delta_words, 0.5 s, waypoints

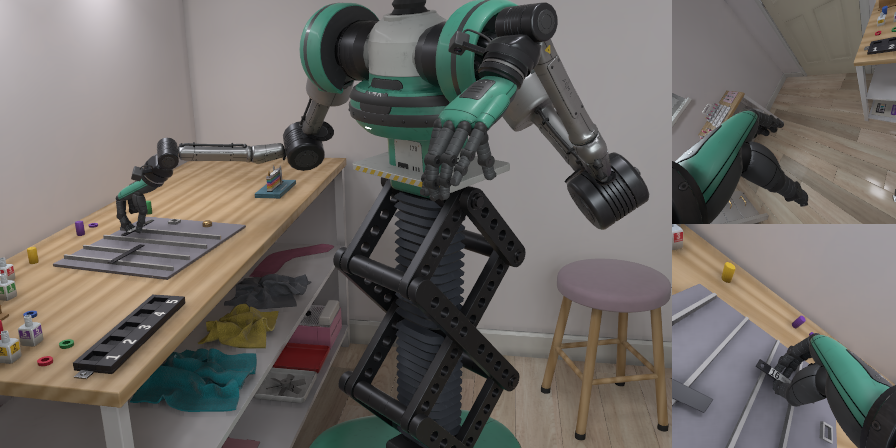R -526 539 1682, -4 100 2, -94 -4 34, 9, tips 15 35 124, 23 59 126, 6 59 125, -10 40 62, -21 39 56. L 157 243 916, 0 100 0, 79 0 62, 96, tips 15 12 123, 21 -106 124, 4 -106 125, -13 -107 122, -28 -104 102. Base. Camera 576, -1 31 95, 100 4 0

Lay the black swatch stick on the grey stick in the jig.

R right 46 up 58 away 62 tipaway 0 close 9t502518494i499491497m500491496r500500496l500501497 L right 0 B500500500
